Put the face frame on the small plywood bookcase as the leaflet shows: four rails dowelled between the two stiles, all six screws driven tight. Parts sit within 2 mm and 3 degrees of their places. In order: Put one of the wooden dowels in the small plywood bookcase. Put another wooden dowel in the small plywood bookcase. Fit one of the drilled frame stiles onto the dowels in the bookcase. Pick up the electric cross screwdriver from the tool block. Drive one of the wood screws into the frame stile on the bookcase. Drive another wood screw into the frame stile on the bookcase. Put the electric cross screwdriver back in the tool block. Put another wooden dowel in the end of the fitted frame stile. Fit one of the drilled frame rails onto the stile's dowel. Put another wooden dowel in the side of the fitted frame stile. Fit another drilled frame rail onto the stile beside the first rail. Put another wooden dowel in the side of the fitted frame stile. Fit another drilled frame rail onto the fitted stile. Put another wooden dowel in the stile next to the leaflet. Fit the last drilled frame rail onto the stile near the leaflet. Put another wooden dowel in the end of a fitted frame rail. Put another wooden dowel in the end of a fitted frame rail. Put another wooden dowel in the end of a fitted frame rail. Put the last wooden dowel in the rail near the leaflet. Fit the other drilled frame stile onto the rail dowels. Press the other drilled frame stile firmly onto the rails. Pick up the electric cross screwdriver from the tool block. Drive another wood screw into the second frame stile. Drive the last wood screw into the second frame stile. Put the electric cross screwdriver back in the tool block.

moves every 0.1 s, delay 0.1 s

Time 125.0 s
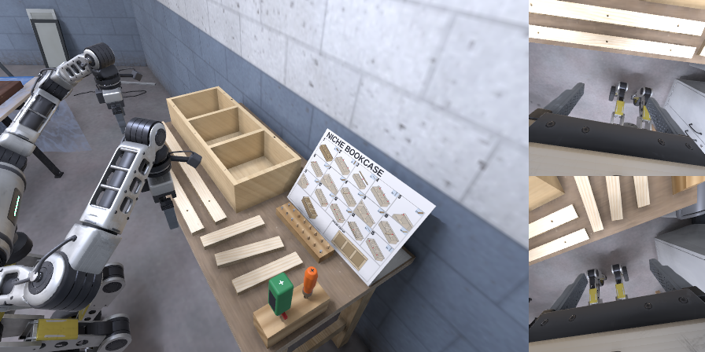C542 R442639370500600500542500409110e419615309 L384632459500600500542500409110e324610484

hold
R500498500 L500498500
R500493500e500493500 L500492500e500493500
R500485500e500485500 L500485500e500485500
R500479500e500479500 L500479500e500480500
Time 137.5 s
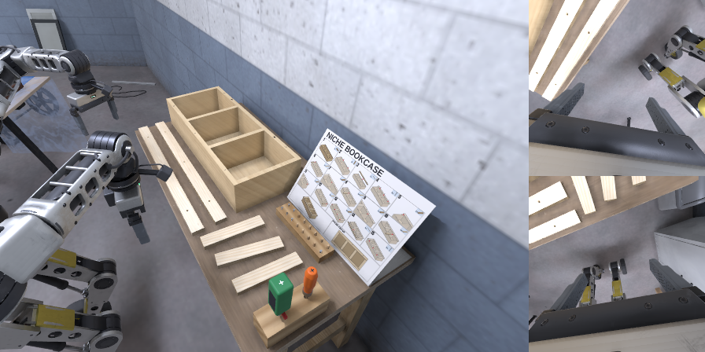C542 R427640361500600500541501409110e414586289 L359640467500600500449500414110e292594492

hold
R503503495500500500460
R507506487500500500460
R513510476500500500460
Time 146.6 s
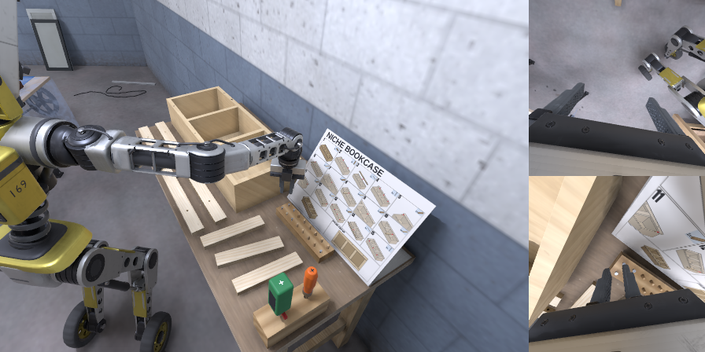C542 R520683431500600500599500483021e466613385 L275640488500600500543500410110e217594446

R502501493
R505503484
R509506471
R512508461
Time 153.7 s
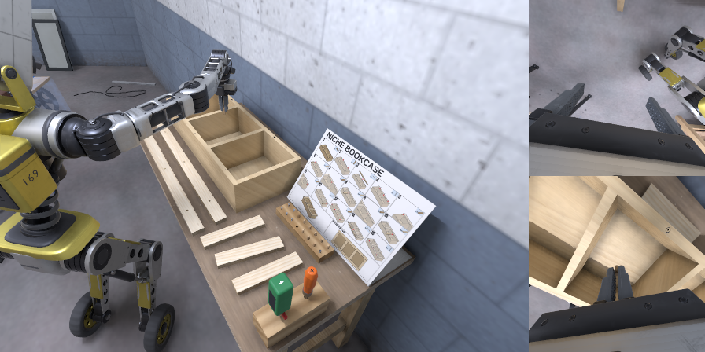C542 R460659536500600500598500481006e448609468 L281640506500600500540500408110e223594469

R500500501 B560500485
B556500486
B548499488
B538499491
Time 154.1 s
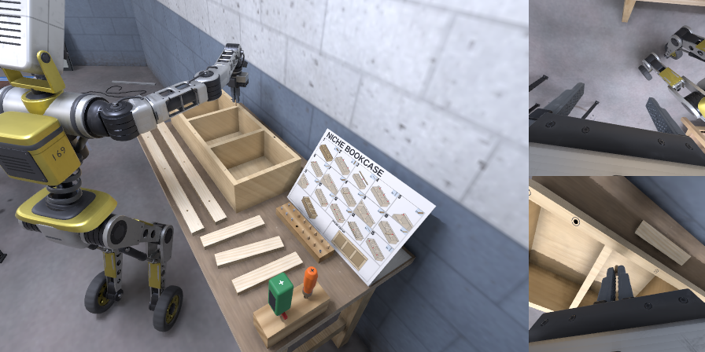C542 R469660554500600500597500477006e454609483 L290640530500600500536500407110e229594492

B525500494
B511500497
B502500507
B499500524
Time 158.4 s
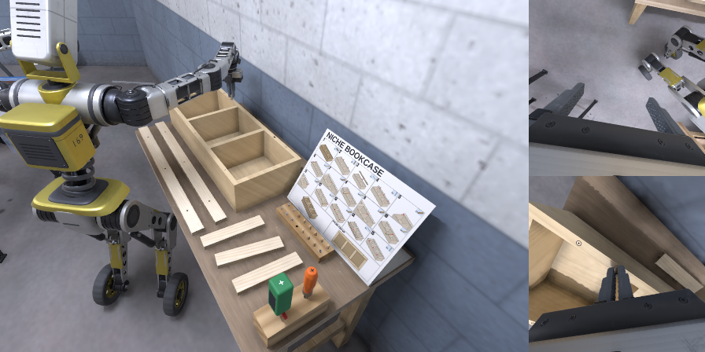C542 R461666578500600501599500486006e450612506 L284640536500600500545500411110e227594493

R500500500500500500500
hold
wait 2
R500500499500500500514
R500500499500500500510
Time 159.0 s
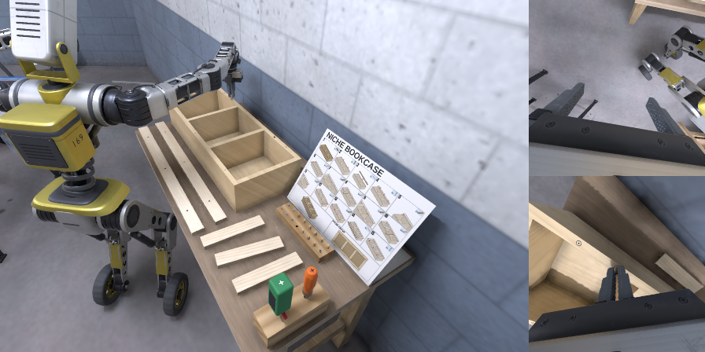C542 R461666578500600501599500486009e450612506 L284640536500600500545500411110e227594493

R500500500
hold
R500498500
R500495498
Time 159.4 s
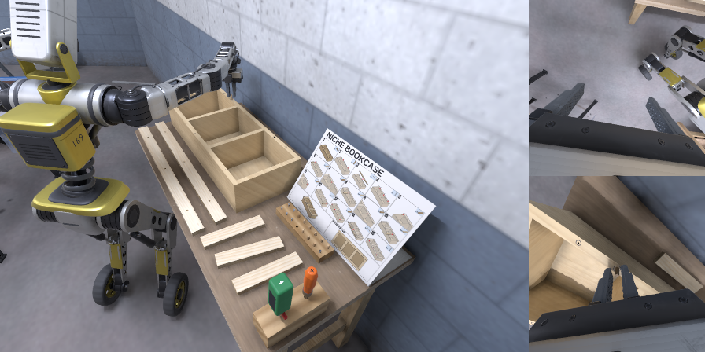C542 R461666578500600501599500486016e450612506 L284640536500600500545500411110e227594493

R501492497499500500500
R500491498
R499492499
hold
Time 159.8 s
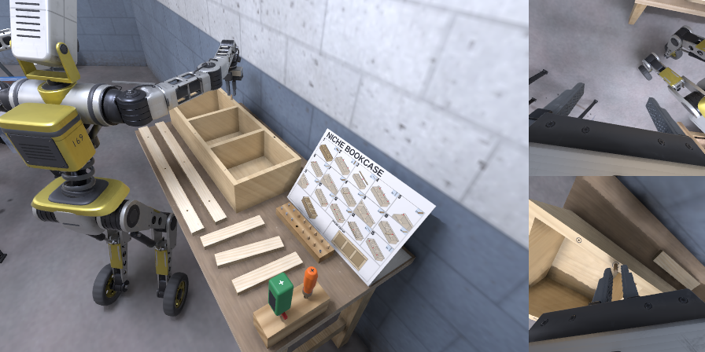C542 R461663577500600500599500486016e451611506 L284640536500600500545500411110e227594493

hold
hold
R500500500500500500484
hold
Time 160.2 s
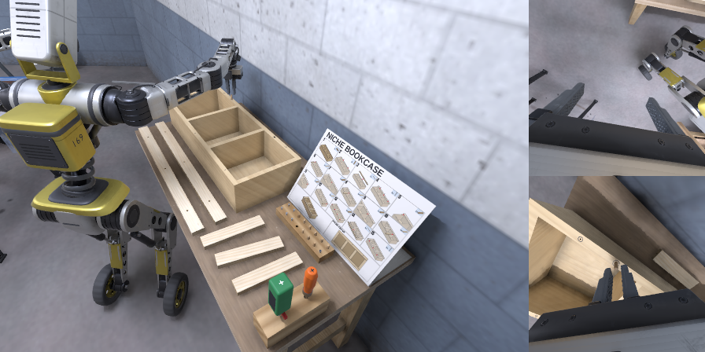C542 R461662577500600500599500486016e451610506 L284640536500600500545500411110e227594493

hold
R500501500
R500504500
R500506500
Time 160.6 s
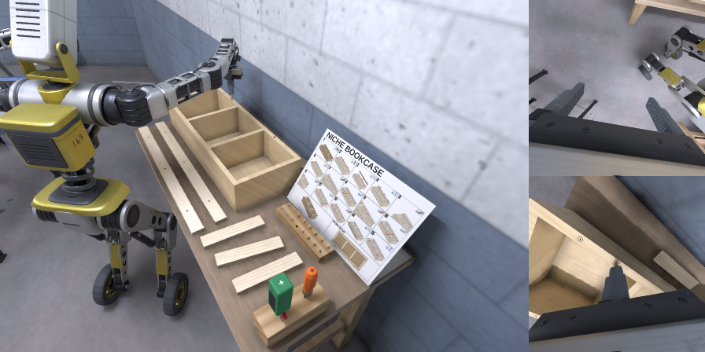C542 R461663577500600500599500486000e451610505 L284640536500600500545500411110e227594493

R500507500
R500507500
R500510500
R500513500
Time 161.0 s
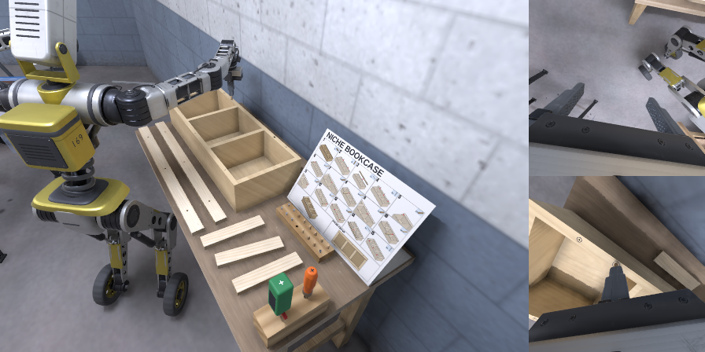C542 R461664577500600500599500486000e451611505 L284640536500600500545500411110e227594493

R500514500
R500516500
R500518500
R500519500
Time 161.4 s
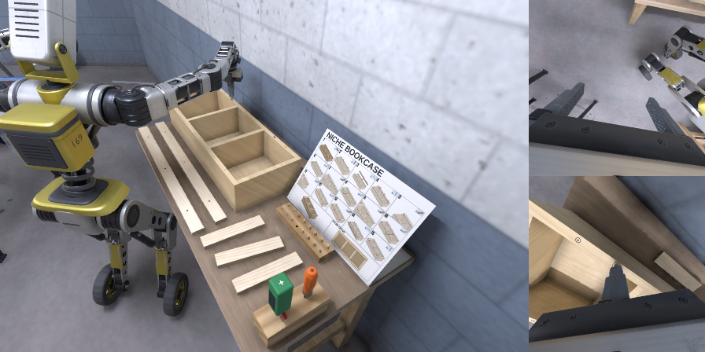C542 R461665577500600501599500486000e451612505 L283640536500600501545500411110e227594493

R500520500
R500521500
R500522500
R500523500
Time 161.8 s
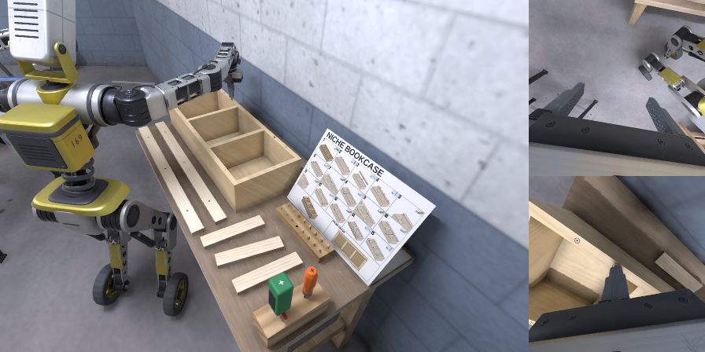C542 R461666577500600501599500486000e451613505 L283640536501600501545500411110e227594493

R500523500
R500524500
hold
R500524500
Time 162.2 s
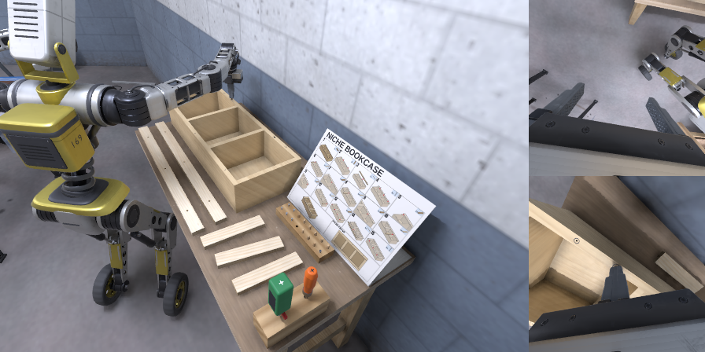C542 R461667577500600502599500486000e451613505 L283640536501600501545500411110e227594493

R500525500
hold
R500525500
hold
R500526500
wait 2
R501508501
R500509499
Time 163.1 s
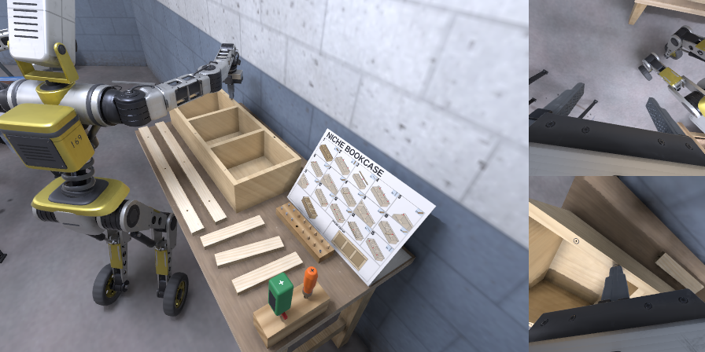C542 R461667577500600502599500486000e451613505 L283640535501600501545500411110e227594493

R501499497499501500500
R504488493499502500500
R512485483500506500500
R519491472501509500500
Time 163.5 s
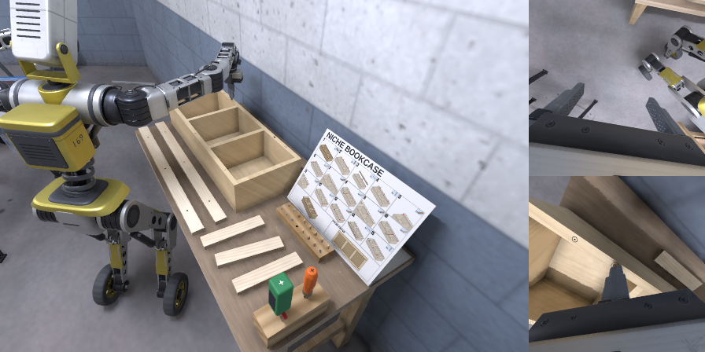C542 R461665576500600499599500485000e452612504 L284640536500600500545500411110e227594493

R525503464500512500500
R526510462500513501500
R520509469500511501500
R513506479500507500500
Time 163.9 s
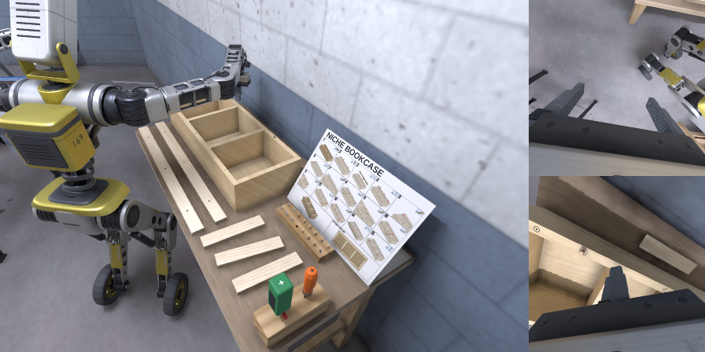C542 R471665561500600500595500468000e465613489 L284640536500600500545500411110e227594493

R506503491
hold
hold
hold
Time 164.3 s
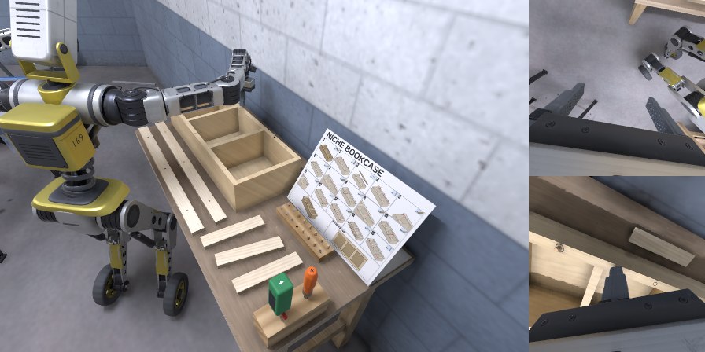C542 R475666556500600500593500462000e469614484 L284640536500600500545500411110e227594493

B499500495
B497500482
R501500499 B495500465
R502500498500501500500 L501500500 B492500450
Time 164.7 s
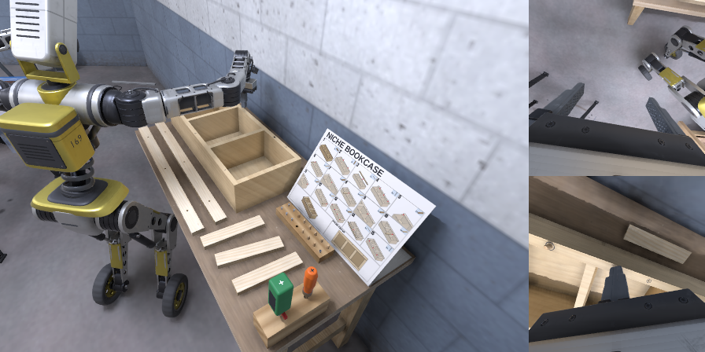C542 R480666548500600500591500458000e470614476 L289640538500600500540500408110e229594498

B490501441
L501500500 B490501439
B492500445
B494500457
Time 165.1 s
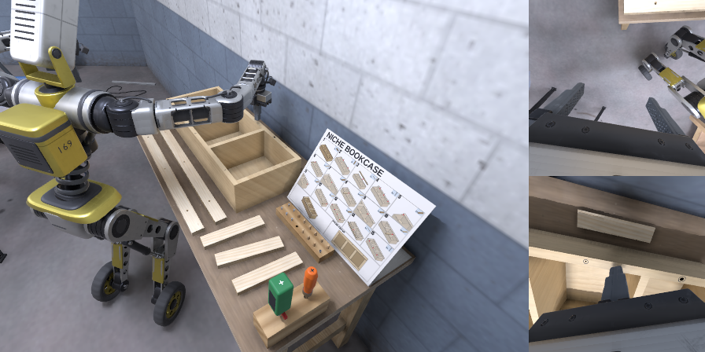C542 R495666521500600500582500443000e473614455 L304640543500600500525500403110e237594511

B496500474
R499500501 L499500500
R499500502 L498500500
hold
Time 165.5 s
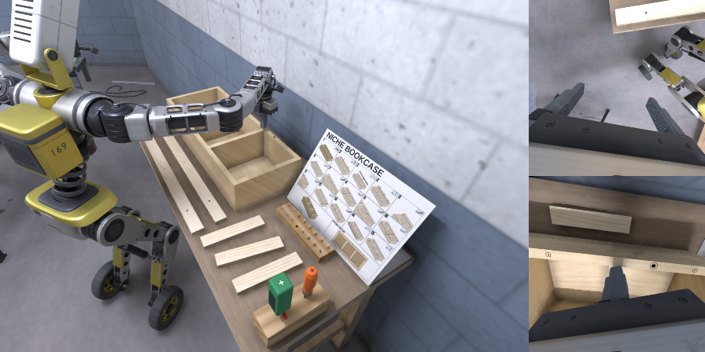C542 R499666510500600500578500438000e473614442 L310640544500600500519500402110e243594518

hold
hold
R503500492500500500520
R506499481
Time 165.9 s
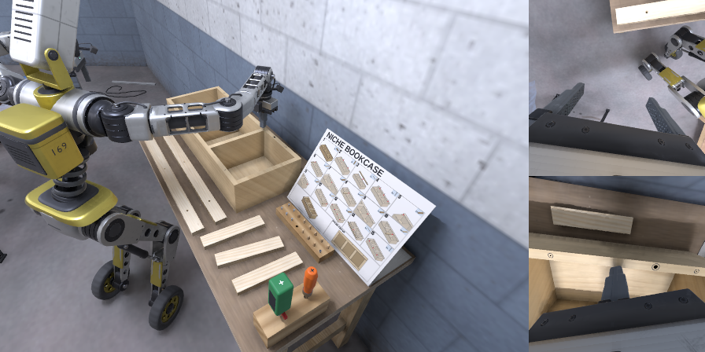C542 R499666509500600500578500438012e473614442 L310640544500600500519500402110e243594518

R511498466
R515498454
R517499447
R518499445
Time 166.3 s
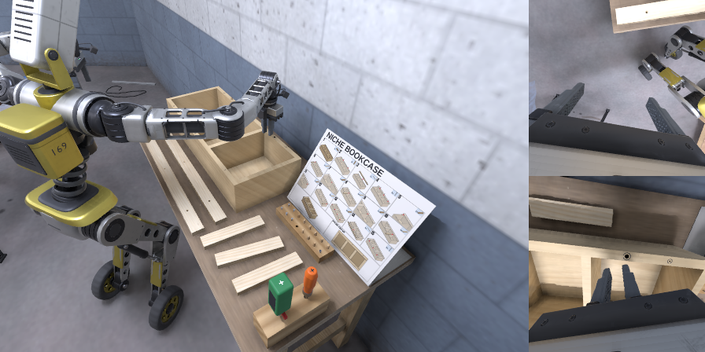C542 R504666494500600500578500438020e475614430 L310640544500600500519500402110e243594518

R518499444
R518500443
R518500443
R518500444
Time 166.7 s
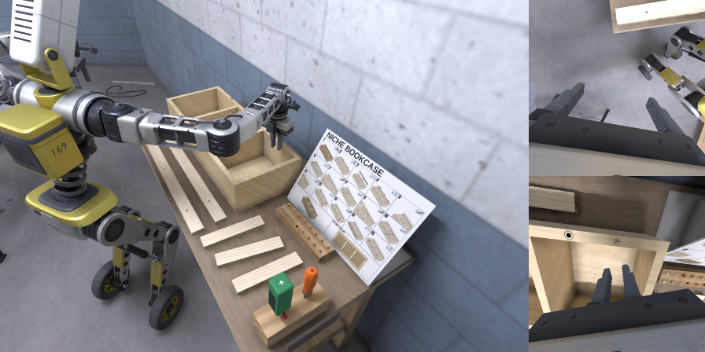C542 R514665466500600501579500438020e472612406 L310640544500600500519500402110e243594518

R518500444
R519501444
R518505446
R517511448
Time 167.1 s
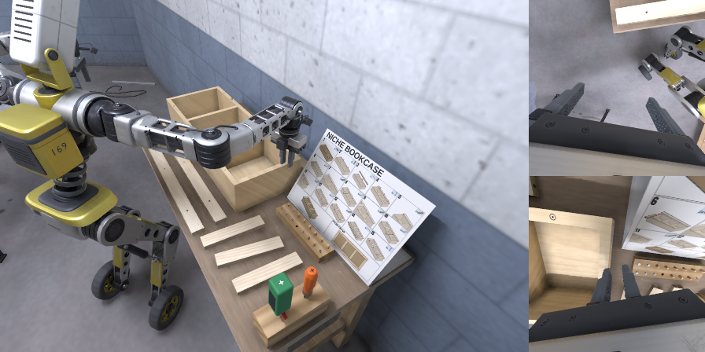C542 R521666445500600501578500438020e469611396 L310640544500600500519500402110e243594518

R515521453
R514531457e496502491
R513538462e498503495
R511538466e502503501
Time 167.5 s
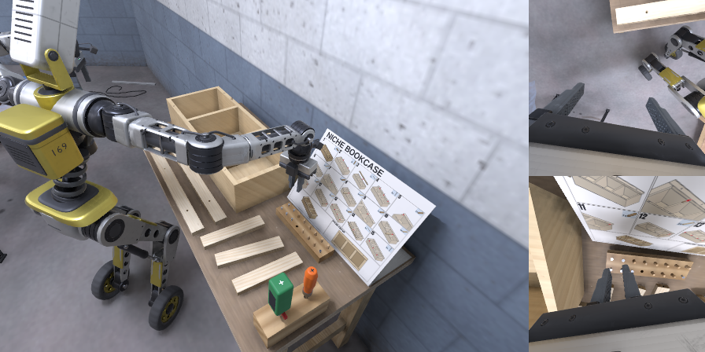C542 R527677424500600500578500438020e465610390 L310640544500600500519500402110e243594518

R508529475e502501503
R505518484e503502503
R503508493e501501502
R501503498e500501500
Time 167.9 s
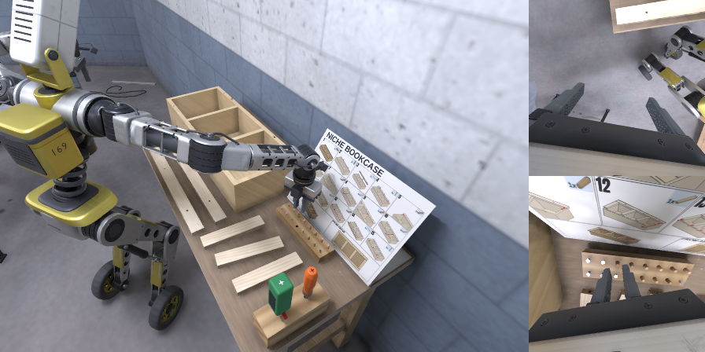C542 R531688415500600500579500438020e466611391 L310640544500600500519500402110e243594518

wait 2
R500499500
hold
R500502500
R500506500
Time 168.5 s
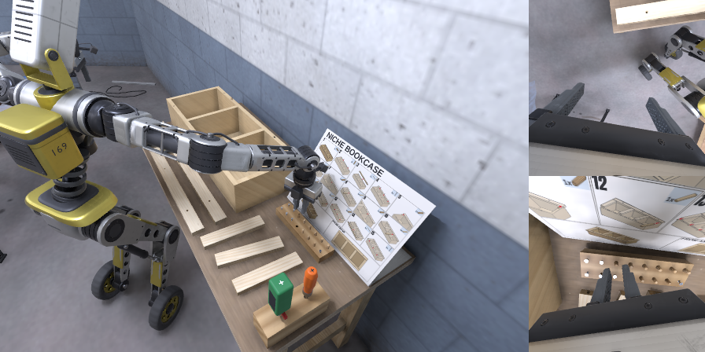C542 R531688414500600500578500438020e466611391 L310640544500600500519500402110e243594518

R500510501
R500512501
R499512500
R500511500
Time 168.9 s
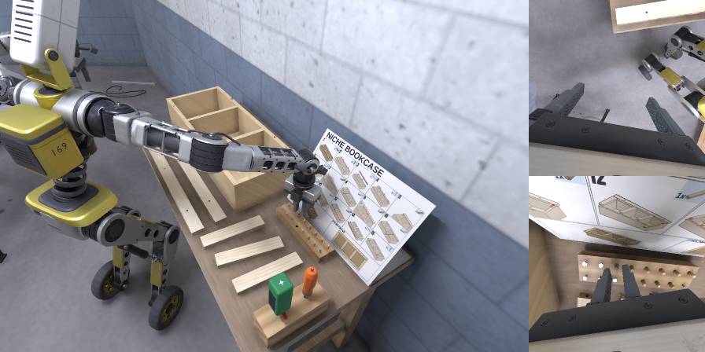C542 R531692415500600500578500438020e467612393 L310640544500600500519500402110e243594518

R500509500
R500506501
R500503500
R500501500
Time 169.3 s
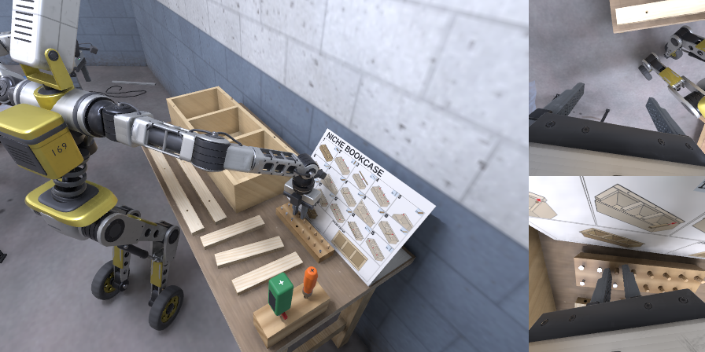C542 R531696415500600500578500438020e467612394 L310640544500600500519500402110e243594518

hold
hold
R500500500500500500480
hold
hold
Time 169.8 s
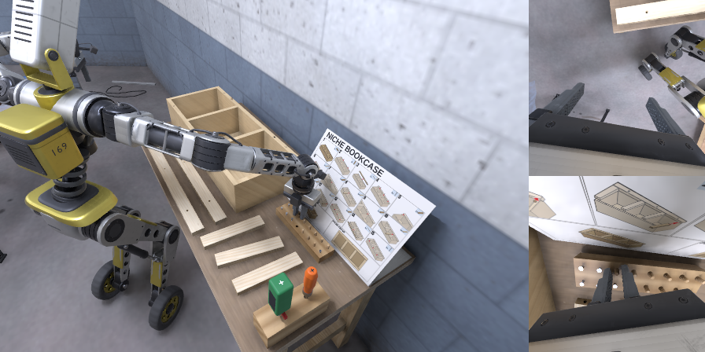C542 R531696415500600500578500438007e467612394 L310640544500600500519500402110e243594518

hold
R500498500
R500493500
R500486500
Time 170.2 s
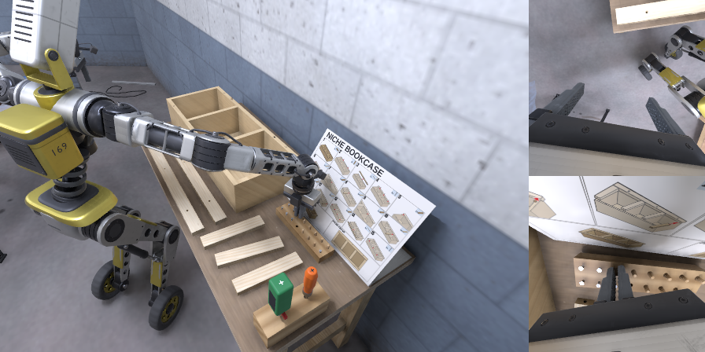C542 R531696415500600500579500438006e467612394 L310640544500600500519500402110e243594518

R500479499
R499473502
R498469506500499500500
R497466512500498500500
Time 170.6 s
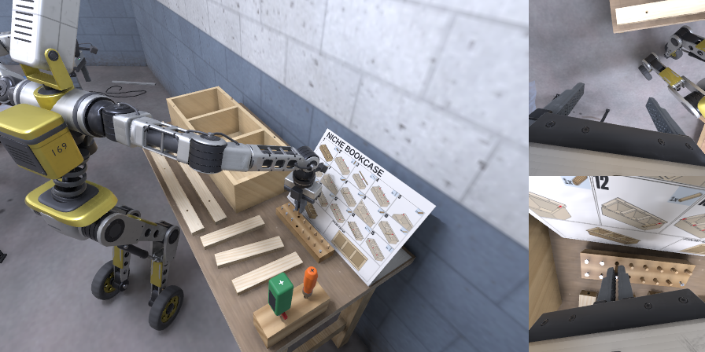C542 R530687415500600500578500438006e466611390 L310640544500600500519500402110e243594518

R496463520500497500500
R494462527500497501500
R493462530500496501500
R492468534500496500500
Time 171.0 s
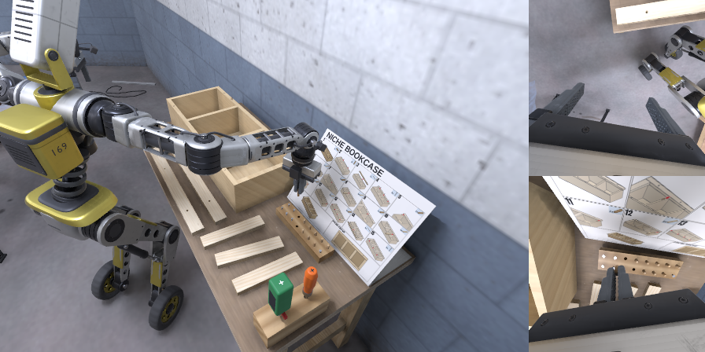C542 R528671423500600500581500441006e465610389 L310640544500600500519500402110e243594518

R490477539500496500500
R489487544500496500500
R489495548500496500500
R489500550500496500500
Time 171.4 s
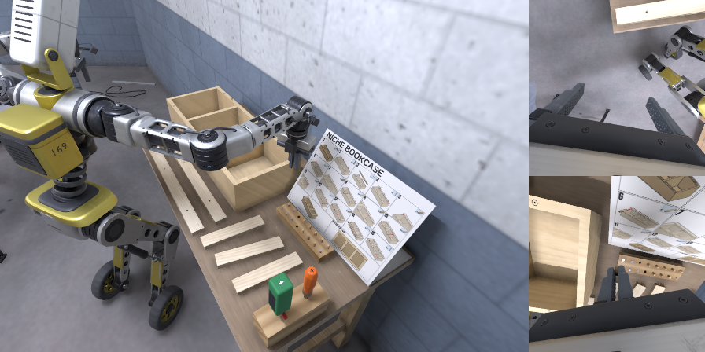C542 R524660440500600500584500446006e468610395 L310640544500600500519500402110e243594518

R488501550500496501500
R488500549500497501500
R488500549500497500500e509501531
R488500550500496500500e508499533
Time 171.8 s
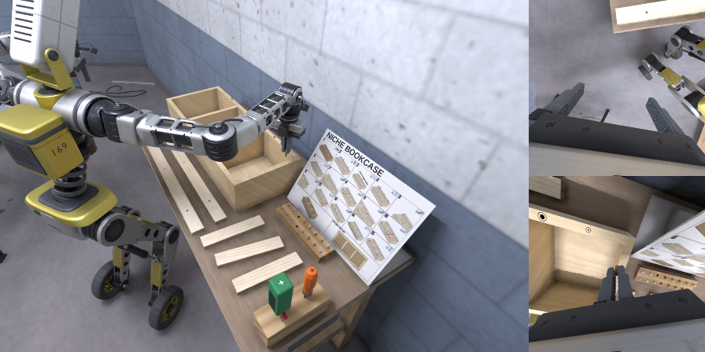C542 R518660464500600500587500451006e473612411 L310640544500600500519500402110e243594518

R488501550500496500500e507499535
R489501549501496500500
R489500548501496500500
R490500540500497499500
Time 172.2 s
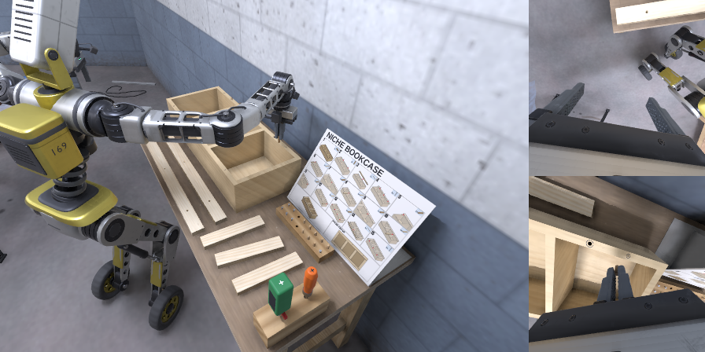C542 R513660486499600500590501457006e475612427 L310640544500600500519500402110e243594518

R493501528500498499500
R497501516
R499500506
hold
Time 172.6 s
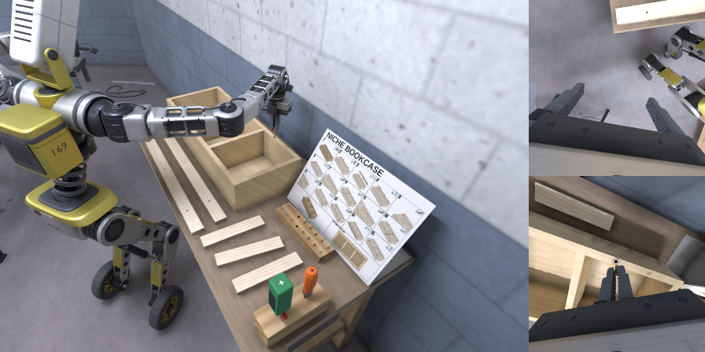C542 R510660497500600500591500459006e475613435 L310640544500600500519500402110e243594518

hold
R500503500
R500506500
R500509500
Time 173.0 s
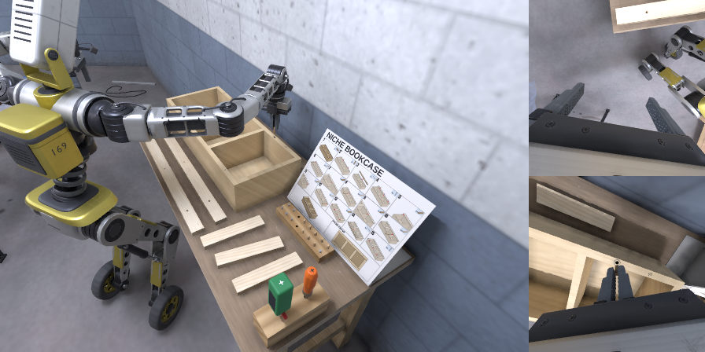C542 R510660497500600500591500459006e475613434 L310640544500600500519500402110e243594518

R500510499
R500508499
R500506500
R500505500
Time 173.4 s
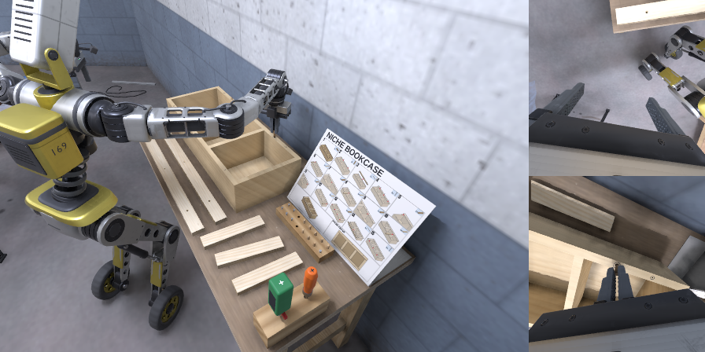C542 R510664497500600500591500459006e475614434 L310640544500600500519500402110e243594518

R500504500
hold
hold
R500504500
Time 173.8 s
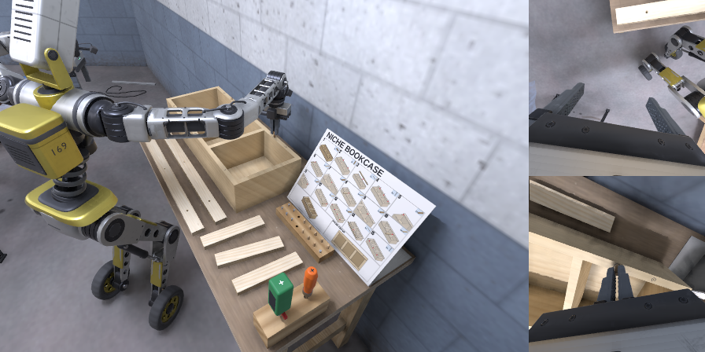C542 R510665497500600500591500459006e475614434 L310640544500600500519500402110e243594518

R500506500
R500506500499500501500
hold
R500504500
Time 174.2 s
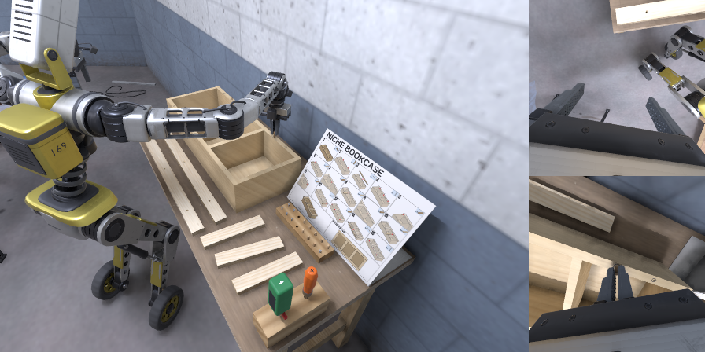C542 R511666497500600500591500459006e475615434 L310640544500600500519500402110e243594518

R500502500
R500501500
R500499500
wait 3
R500499501500500500514
R500499501500500500510
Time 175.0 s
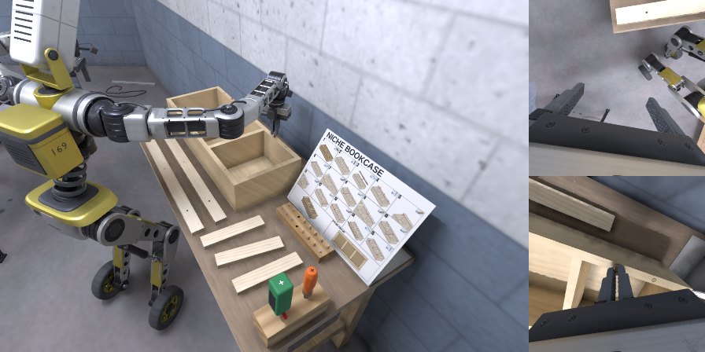C542 R510666497499600500591500459006e475615434 L310640544500600500519500402110e243594518

hold
hold
R500498500
R500495500
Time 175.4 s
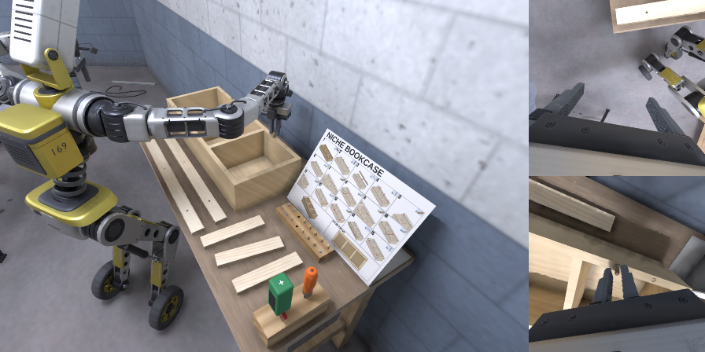C542 R511666497499600500591500459016e475615435 L310640544500600500519500402110e243594518

R500493500
R500492500
R500494500
R500497500
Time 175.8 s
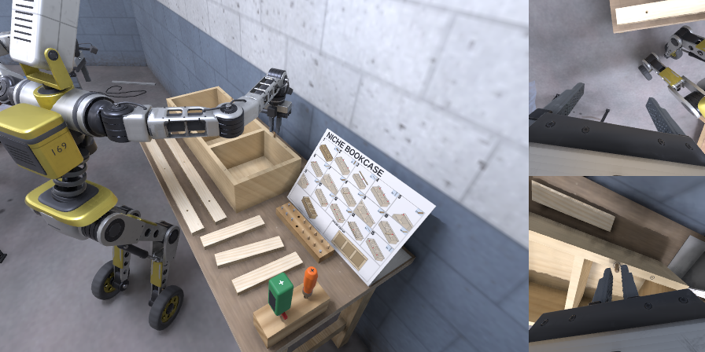C542 R511663497499600500591500459016e475614435 L310640544500600500519500402110e243594518

hold
hold
R500500500500500500484
hold
